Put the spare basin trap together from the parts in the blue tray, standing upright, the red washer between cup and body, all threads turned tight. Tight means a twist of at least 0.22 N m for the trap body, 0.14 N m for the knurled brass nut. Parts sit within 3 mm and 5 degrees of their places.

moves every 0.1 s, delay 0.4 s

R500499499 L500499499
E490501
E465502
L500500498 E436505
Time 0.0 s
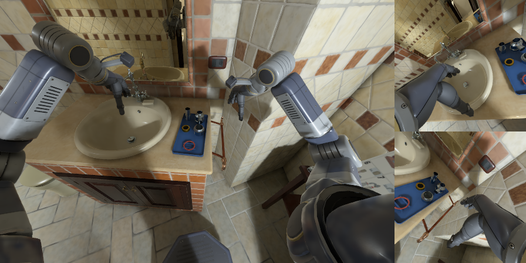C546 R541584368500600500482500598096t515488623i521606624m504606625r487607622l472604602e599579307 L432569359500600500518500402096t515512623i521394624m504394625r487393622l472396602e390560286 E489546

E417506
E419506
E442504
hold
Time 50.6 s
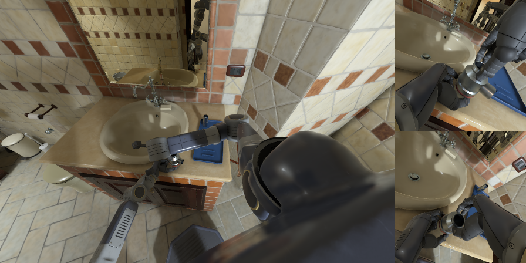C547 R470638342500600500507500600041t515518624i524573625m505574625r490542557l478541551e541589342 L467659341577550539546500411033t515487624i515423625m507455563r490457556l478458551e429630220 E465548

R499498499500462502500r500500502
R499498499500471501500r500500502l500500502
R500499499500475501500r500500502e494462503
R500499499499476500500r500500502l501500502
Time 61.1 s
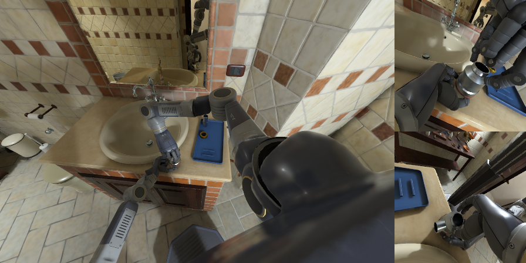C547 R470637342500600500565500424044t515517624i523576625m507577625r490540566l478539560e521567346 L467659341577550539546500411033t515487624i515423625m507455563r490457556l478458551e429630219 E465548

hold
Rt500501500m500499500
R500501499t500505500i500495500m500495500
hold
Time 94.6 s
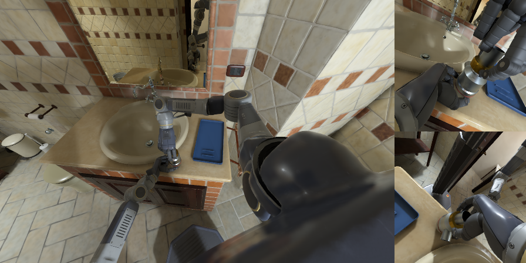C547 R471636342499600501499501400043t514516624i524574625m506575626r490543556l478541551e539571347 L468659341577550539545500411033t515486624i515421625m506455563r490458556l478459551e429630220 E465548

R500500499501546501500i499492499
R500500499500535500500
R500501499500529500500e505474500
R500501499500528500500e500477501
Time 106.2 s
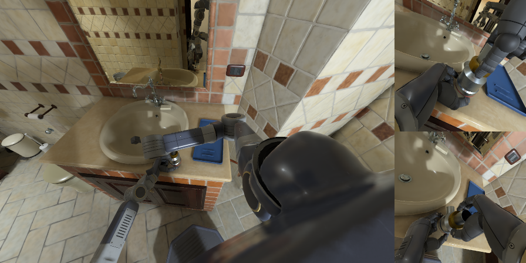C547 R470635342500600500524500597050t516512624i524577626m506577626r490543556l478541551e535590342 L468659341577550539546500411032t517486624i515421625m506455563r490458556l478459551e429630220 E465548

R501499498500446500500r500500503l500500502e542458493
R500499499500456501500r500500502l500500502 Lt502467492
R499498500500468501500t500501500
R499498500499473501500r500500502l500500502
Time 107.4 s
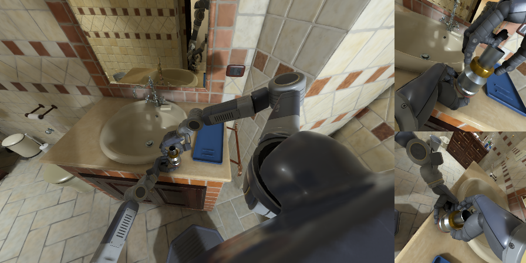C547 R470636343501600501400501498056t515511624i524583626m507582626r490540566l478539560e567553342 L468660341577550539546500411032t515486624i515421625m506455563r490458556l478459551e429631220 E465548

R500499499500449500500
R500499499500444500500e452510513
R500500498500441500500e444501512
R500499498501440500500
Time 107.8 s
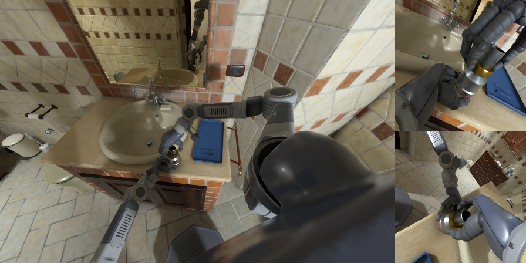C547 R470635343500600500411500455056t515512624i524583626m507582626r490540566l479539560e566564342 L468659341577550539546500411032t515486624i515421625m506455563r490458556l478459551e429630220 E465548

R500499498501441499500e441493504
R500499498501441499500
R501499499501440499500e449489496
R501499500501440499500e456485494
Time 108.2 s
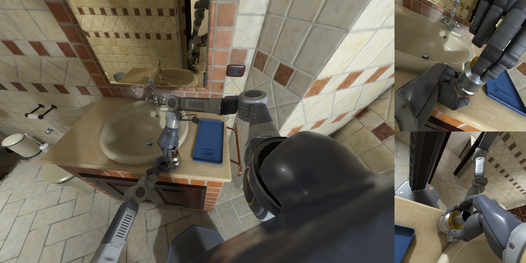C547 R470635342499600499475499403056t515512624i524583626m507582626r490540566l479539560e548569347 L468659341577550539546500411032t515486624i515421625m506455563r490458556l478459551e429630220 E465548

R501499500501450499500
R501499499501473500500
R501499500501492500500
hold
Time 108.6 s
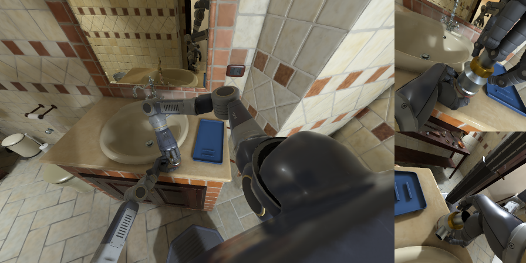C547 R471635342499600499560500420056t515512624i524583626m507582626r490540566l479539560e525566347 L468659341577550539546500411032t515486624i515421625m506455563r490458556l478459551e429630220 E465548

hold
hold
R500501499t500502500i499498500m500497500
Rt500505500i499495500m500495500
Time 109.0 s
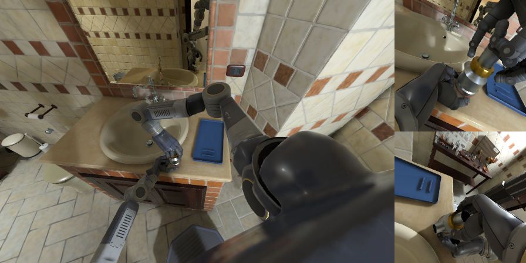C547 R471635342500600500584500445056t515512624i524583626m507582626r490540566l479539560e518563346 L468659341577550539546500411032t515486624i515421625m506455563r490458556l478459551e429630220 E465548

R501501499i500495500m500495500
Rt500504500i500495500m500494500
Rt500499500i500495500m500494500
R500500498i500494500m500499500
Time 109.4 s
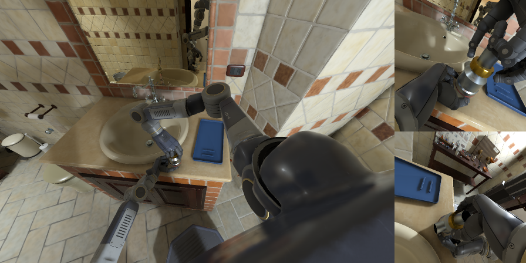C547 R471635342500600500584500445054t515512624i524582626m507581626r490540566l479539560e517563346 L468659341577550539546500411032t515486624i515421625m506455563r490458556l478459551e429630220 E465548

Rt500501500i500499500m500499500
R500501499500504500500t501509499i500498499m500497499r500500499l500500499
R500501499500524500500t501515498i499496499m500493498r500500497l500500497e509505502
R500501498500546501500t501517497i499493498m499491497
R501501498500557501500i499492499r500500497l501500497e539512505
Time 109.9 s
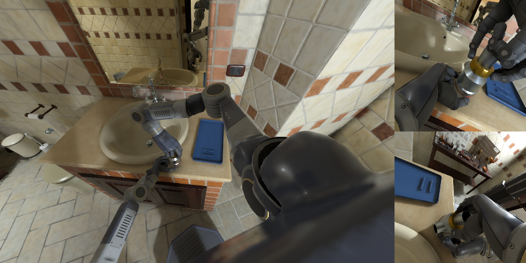C547 R471635342500600500584500445047t515513625i524575626m507575626r490540566l479539560e517563346 L468659341577550539546500411032t515486624i515421625m506455563r490458556l478459551e429630220 E465548

R501501499500560500500t501516498i499491499m500490498r500500497l501501498e545509504
R500501498500560500500i499492499m500491498l501501498
R500500498501559501500r500500497l500500498e556509497
R500501498501559501500e558504492
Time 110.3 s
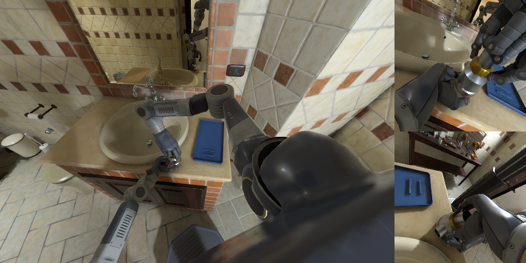C547 R471635342500600500559500420044t515516624i524575625m507575625r490540563l479539557e523565347 L468659341577550539545500411032t515486624i515421625m506455563r490458556l478459551e429630220 E465548

R500501499500559501500t501517497r500500497l500500498e554499489
R500501499500556501500
R499501499500553500500e536486489
R499500499500542500500r499501499l500501498
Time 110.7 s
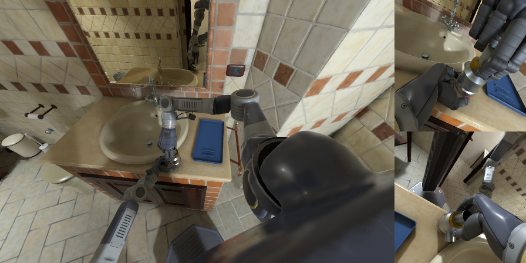C547 R470636342500600501474501403043t515516624i524574625m506575625r491540560l479540555e544569347 L468659341577550539546500411032t515486624i515421625m506455563r490458556l478459551e429630220 E465548

R500500498501529501500e508472498
R500501498501523500500
R500501499500521500500r500501499l500501499e492467502
R500501499500521500500e489465502
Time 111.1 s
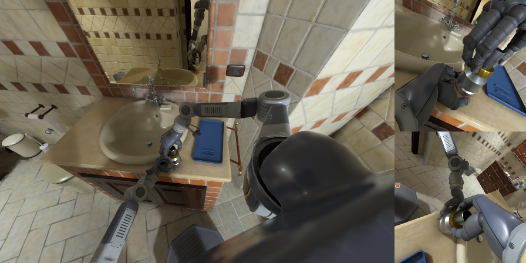C547 R470636342501600500411501455043t515516624i524574625m506575625r491540558l479540553e565566343 L468659341577550539545500411032t515486624i515421625m506455563r490458556l478459551e428630220 E465548

R500501498501521500500e487473502
R501501498500520500500r500502499e495491501
R501501498500521500500
R501501498500522499500
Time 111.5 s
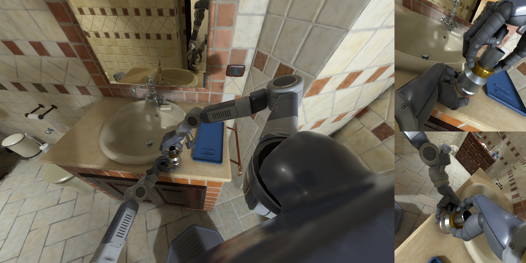C547 R470636342500600500400500493043t515516624i524574625m506575625r490541557l478541551e566553342 L468659341577550539545500411032t515486624i515421625m506455563r490458556l478459551e428630220 E465548

R501501499500522499500
R500501499501522500500
R500501499501530499500e494537502
R500500499500544499500
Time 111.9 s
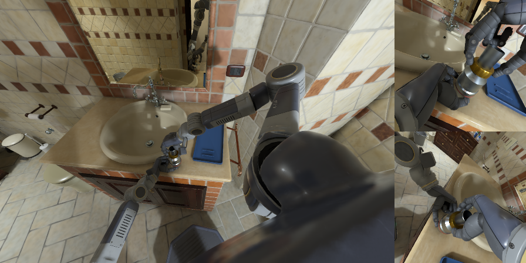C547 R470636342500600500403500524043t514516624i524574625m506575625r490543556l478542551e565548342 L468659341577550539545500411032t515486624i515421625m506455563r490458556l478459551e429630220 E465548

R500500500500554500500e461545507
R500500500501558500500e446539508
R500500499501560499500
R500500499500561499500e437530499
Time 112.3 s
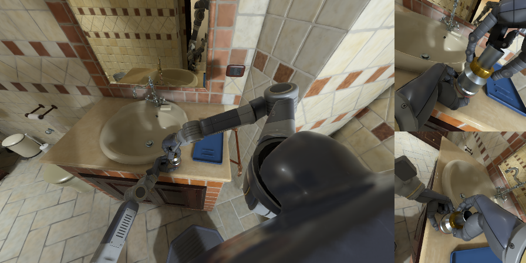C547 R470636342500600500418500557043t514516624i524574625m506575625r490543556l478542550e566562342 L468659341577550539545500411032t515486624i515421625m506455563r490458556l478459551e428630220 E465548

R501500498500549498500e449510499
R501500497500525498500
hold
R502500498500501499500
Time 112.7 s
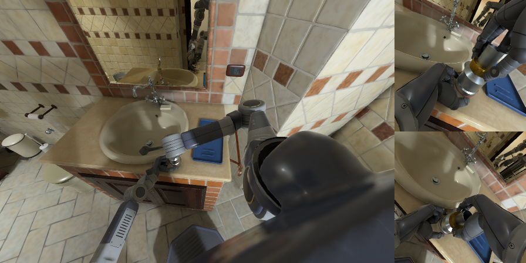C547 R470636343499600500488500599043t514516624i524574625m506575625r490543556l478542550e546580345 L468659341577550539546500411032t515486624i515421625m506455563r490458556l478459551e429630220 E465548

hold
hold
Re501509497
Re502517494
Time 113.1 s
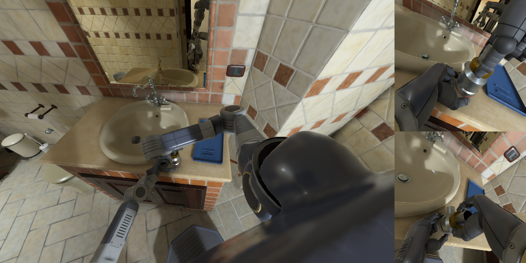C547 R470636343500600500532500595043t514516624i524574625m506575625r490543556l478542550e534583344 L468659341577550539545500411032t515486624i515421625m506455563r490458556l478459551e429630220 E465548

Rt502512498i499494499m500493498e502518493
R500498499t500503500i500498500m500498500e501514494
R500497499t500499500i500501500m500501500e501509496
Rt500498500i500502500m500502500
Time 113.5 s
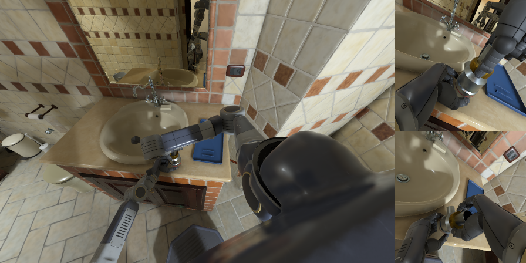C547 R470636343500600500532500595043t515516624i524574625m506575625r490543556l478542550e534584344 L468659341577550539545500411032t515486624i515421625m506455563r490458556l478459551e429630220 E465548

R501498498500495500500t500497500i500503500m500503500
R501499498500473500500t500496500i500505500m500505500
R500499499500451500500t500497500i500505500m500505500r500499502l500499501e547474508
R501499499500442500500t500499500r500498506l501498505
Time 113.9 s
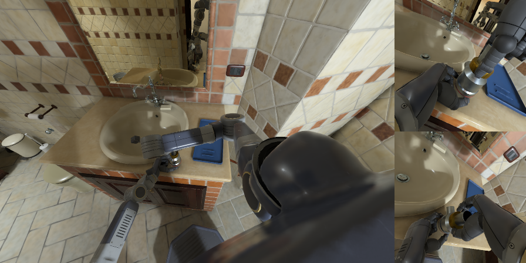C547 R470636343500600500532500595046t515515624i524575625m506576626r490543556l478542550e534590341 L468659341577550539545500411032t515486624i515421625m506455563r490458556l478459551e429630220 E465548

R502499498500441500500r500498504l501497505e562466497
R502499498500443501500r500498506l501499506
R501499498499446501500r500499505e542457493
R500499499499456501500r500499505l500500503
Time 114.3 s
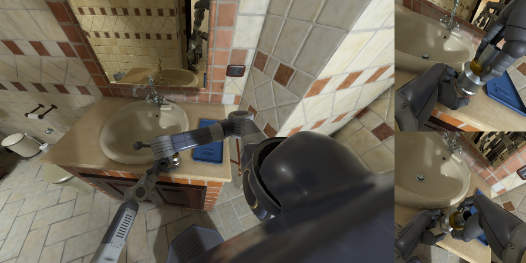C547 R470636343500600500495500600054t515511624i524580625m506581626r490543556l478542551e545585343 L468659341577550539546500411032t515486624i515421625m506455563r490458556l478459551e429630220 E465548

R499498500500468501500r500500502l500500502
R499498499500474501500r500500501
R501499499500475500500
R501499500500475500500
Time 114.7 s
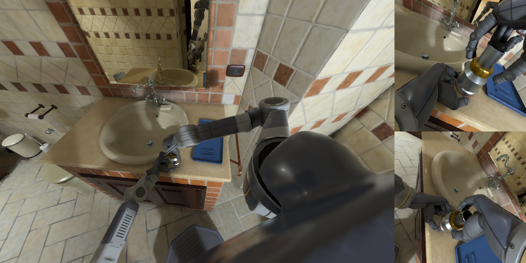C547 R470636342501600500421501561056t515511624i524582625m506583626r490540563l479539557e567569341 L468659341577550539546500411032t515486624i515421625m506455563r490458556l478459551e428630220 E465548

R500499500500475501500e494491502
R499499499500474501500
R499499498500474500500
R500499497500474500500
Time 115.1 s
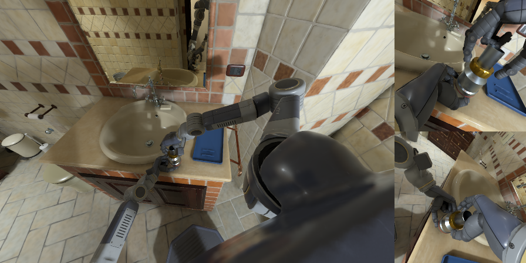C547 R471635342501600500402501522056t515511624i524582625m506583626r490540566l479539559e568555341 L468659341577550539545500411032t515486624i515421625m506455563r490458556l478459551e429630220 E465548

R500499498500467500500m500499500e488527504
R500500498500455500500
R500499499500447500500e461518512
R500499499500443500500
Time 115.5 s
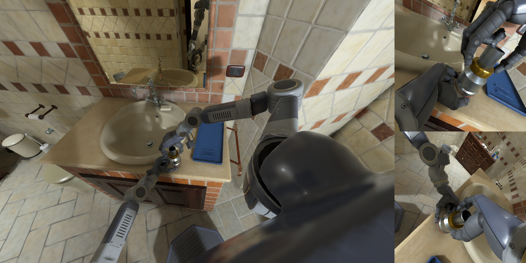C547 R470636343500600500401500484056t515511624i524582625m506583626r490540566l479539559e568559341 L468660341577550539545500411032t515486624i515421625m506455563r490458556l478459551e428630220 E465548

R500499498501441500500e443501512
R500499498501440500500e439494509
R500499499501440499500
R500499499501441499500e444492499
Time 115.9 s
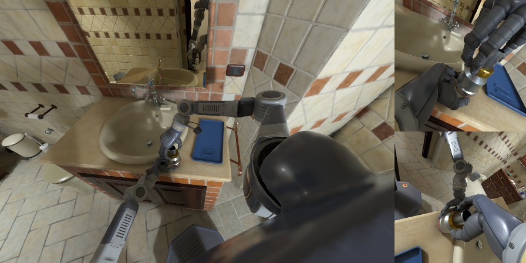C547 R470635343500600500429500429055t515511624i524582625m506582626r490540566l479539559e559568344 L468659341577550539546500411032t515486624i515421625m506455563r490458556l478459551e429630220 E465548

R501499499501441499500e450488496
R501499499501440499500
R501499499501451499500e470491494
R500499500501475500500 Le498499502
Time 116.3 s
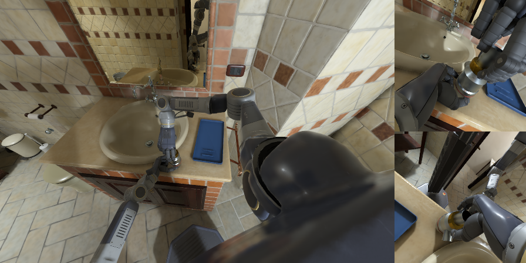C547 R470635342499600500511500401055t515511624i524582625m506582626r490540566l479539559e535568348 L468659341577550539546500411032t515486624i515421625m506455563r490458556l478459551e429630220 E465548

hold
hold
R501499499
Rt500505500i500495500m500494500
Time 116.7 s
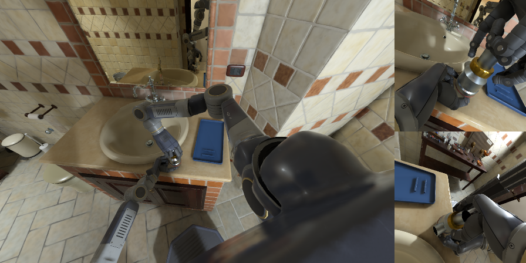C547 R471635342500600499581500441055t515511624i524582625m506582626r490540566l479539559e518564346 L468660341577550539546500411032t515486624i515421625m506455563r490458556l478459551e429630220 E465548

R500501499
Rt500505500i500495500m500494500
R500501499t500504500i500495500m500494500
Rt500499500i500495500m500499499e497497499
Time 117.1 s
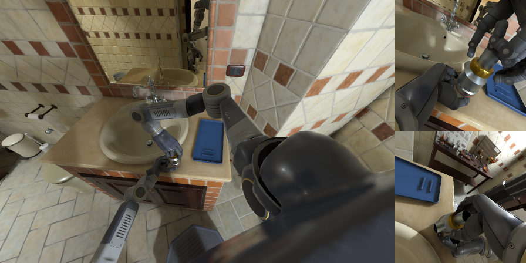C547 R471635342500600500584500446055t515511624i524582625m506582626r490540566l479539559e517563346 L468659341577550539546500411032t515486624i515421625m506455563r490458556l478459551e429630220 E465548

Rt500502500i500499500m500498499 Le499500501
R500501499t501509499i499497499m500496498r500500499l500500499
Rt501516498i499495499m500493499r500500497l500500497
R500500499t501517497i499493499m500492498l501500497
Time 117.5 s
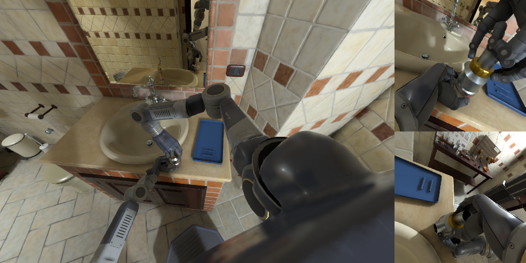C547 R471635342500600500584500445046t515515624i524576626m506576626r490540566l479539559e517564346 L468659341577550539546500411032t515486624i515421625m506455563r490458556l478459551e429630220 E465548

Ri499492499m500491498r500500497
R501500499500511500500i499491499m500490498r500500497l501501498
R501500498500535500500l500500498e516507503
R501500498500553500500r500500497l500500498
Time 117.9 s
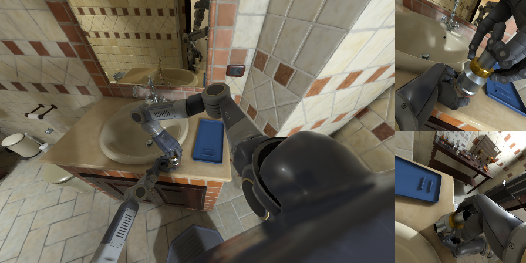C547 R470636342500600500584500445044t515516624i524576625m506576625r490540565l479539558e517563346 L468659341577550539545500411032t516486624i515421625m506455563r490458556l478459551e429630220 E465548

R501501499500558500500m500491498r500500497l500500498e539510505
R501501498500559500500
R500501498501559500500i499493499r500501498l500501498e555509499
R500501498500559501500e557507495
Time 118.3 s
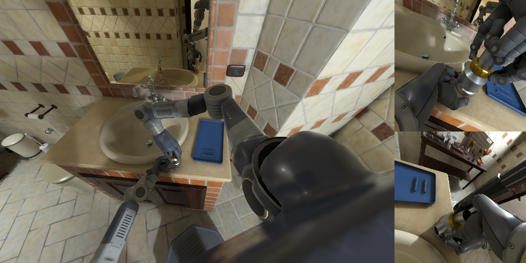C547 R471636342500600500569500427043t515517624i524575625m506575625r490540561l479540555e521565347 L468659341577550539545500411032t515486624i515421625m506455563r490458556l478459551e429630220 E465548

R500501498500559501500e557502491
R500501498500558500500t502517497r499501499l500501499
R499501498501555500500e545492487
R499501498501549501500e532481490
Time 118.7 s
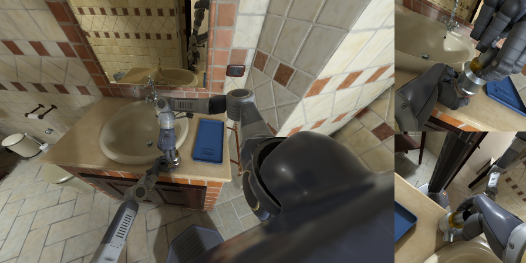C547 R470636342501600500487501401043t514516624i524574625m506575625r491540558l479540553e541569348 L468659341577550539546500411032t515485624i515421625m506455563r490458556l478459551e429630220 E465548

R499500498500537501500m500492498r500501499e518474495
R499501498500526500500e504471500
R499501498501521500500
R500501498501520500500e491467502
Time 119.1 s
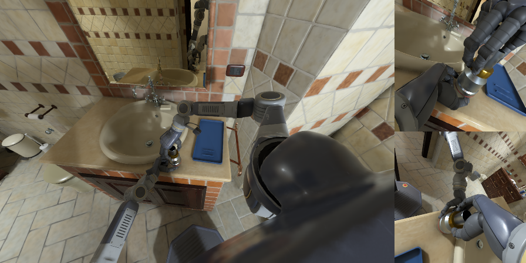C547 R470636342501600500416501446043t515516624i524574625m506574625r490541557l478542551e563568343 L468659341577550539545500411032t515486624i515421625m506455563r490458556l478459551e428630220 E465548

R501501498500520500500 Lt505467491
R500501497500520499500e488477502
R500501497500520499500e497500501
R500501497500521500500
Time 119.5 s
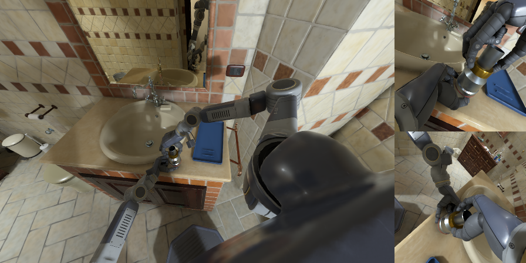C547 R470636343500600500401500489043t515516624i524574625m506575625r490542556l478542551e567556342 L468659341577550539545500411032t515486624i515421625m506455563r490458556l478459551e428630220 E465548

R500501498500522500500
R500501499501522500500
R499501499501522499500e499531501
R499501498500533499500e489537503
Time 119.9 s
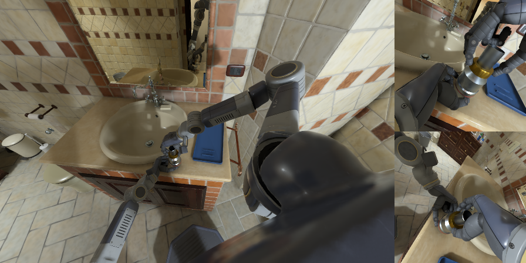C547 R470636342500600500402500519043t515516624i524574625m506575625r490542556l478542551e564547342 L468659341577550539545500411032t516486624i515421625m506455563r490458556l478459551e429630220 E465548

R499501499500548499500e473543507
R499500499501556499500
R499500499501559499500e442539507
R500501499501560499500
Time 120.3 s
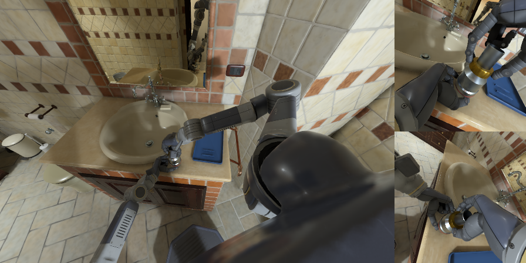C547 R470636342500600500413500549043t514516624i524574625m506575625r490542556l478542551e567559342 L468659341577550539545500411032t516485624i515421625m506455563r490458556l478459551e428630220 E465548

R501501498501559499500e439525498
R502501497500542499500e456507499
R501500497500518499500
hold
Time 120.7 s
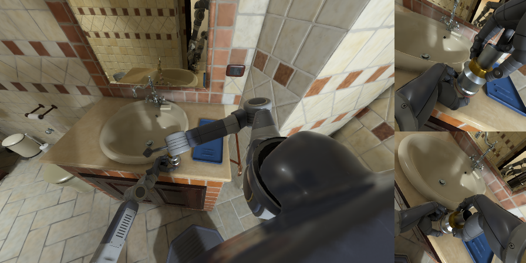C547 R470636343499600499473501596043t514516624i524575626m506575625r490542556l478542551e550577345 L468659341577550539545500411032t516485624i515421625m506455563r490458556l478459551e428630220 E465548

hold
R501500498500500499500
Re499505498
Re501513495
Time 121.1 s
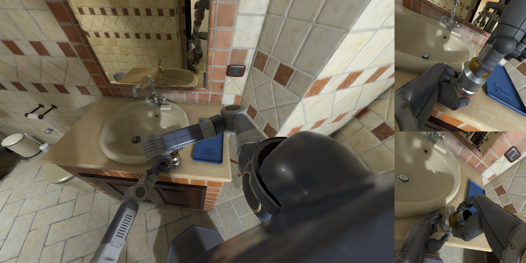C547 R470636343499600500532500595043t514517624i524575626m506575625r490542556l478542551e534583345 L468659341577550539545500411032t516485624i515421625m506455563r490458556l478459551e429630220 E465548

R500500499e502518493
Rt502509499i499496499m500495499e501516493
R500497499t500501500i500499500m500499500e500511495
Rt500499500i500501500m500501500e500507497
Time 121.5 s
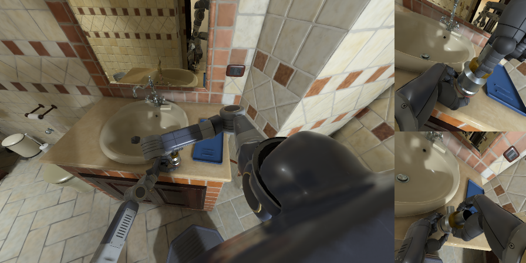C547 R470636342500600500533500595043t515517624i524575626m506575625r490542556l478542551e533584344 L468659341577550539545500411032t516485624i515421625m506455563r490458556l478459551e429630220 E465548

R500497499t500497500i500502500m500502500
R501498498500496500500t500497500i500504500m500504500
R501498498500486500500t500495500i500506500m500506500r500499502l500499501
R500499499500472500500t500498500r500499504 Lt502467491
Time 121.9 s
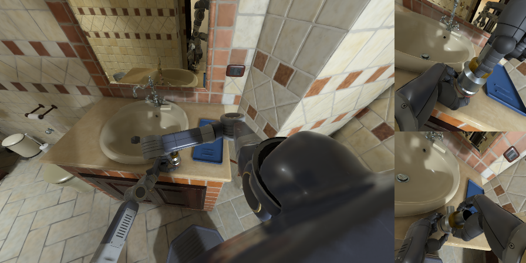C547 R470636343500600500533500595044t515516624i524576626m506576626r490542556l478542551e534590342 L468659341577550539545500411032t516485624i515421625m506455563r490458556l478459551e429630220 E465548

R500499500500456500500m500502500l500498505e544477506
R501500499500445500500i499500500r500499506l500499504e558468503
R502500498500441500500
R502499498500443500500r500500504l501500502e554465492
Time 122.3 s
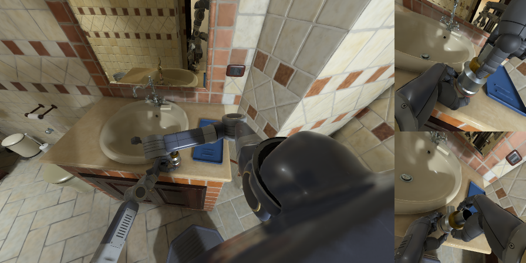C547 R470635342500600500523500597053t515512624i524580626m506580626r490542556l478541551e537590342 L468659341577550539545500411032t516485624i515421625m506455563r490458556l478459551e429630220 E465548

R501499498500449501500r500500502e538458494
R500499498499454501500r500500502l500500502
R499499499499462501500l500500502
R499498500499470501500
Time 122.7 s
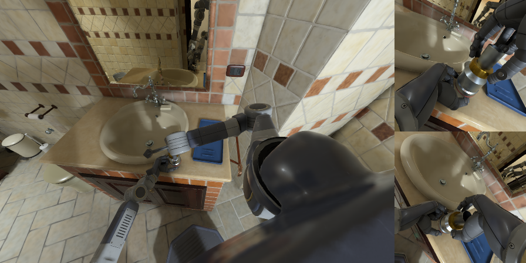C547 R470636343501600500450501587056t515511624i524582626m506582626r490540563l478540556e558578342 L468659341577550539546500411032t515485624i515421625m506455563r490458556l478459551e429630220 E465548

R500498500500474501500
R500498500501475501500l501500501
R499499499500475500500e504519499
R499500499500471500500
